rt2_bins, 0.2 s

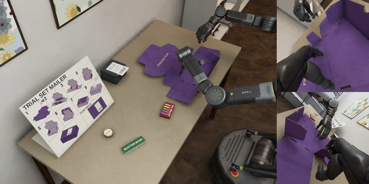R 604 -186 83, 19 33 -92, 9 93 35, 28, tips 16 17 107, 16 77 108, 6 44 74, -10 40 66, -22 39 60. L 609 58 42, 16 1 -99, -20 98 -2, 96, tips 17 10 124, 22 -96 127, 4 -106 125, -13 -107 122, -28 -104 102. Base. Camera 170 1196 1089, 38 -57 -73, -83 -55 0

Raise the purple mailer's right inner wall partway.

0 99 102 111 119 141 135 179 128 128 128 128 128 128 128 128 128 128 128 128 128 128 128 150 126 118 127 129 133 0 128 129 127 128 125 127 128 128 128 128 128 128 128 128 128 128 128 128
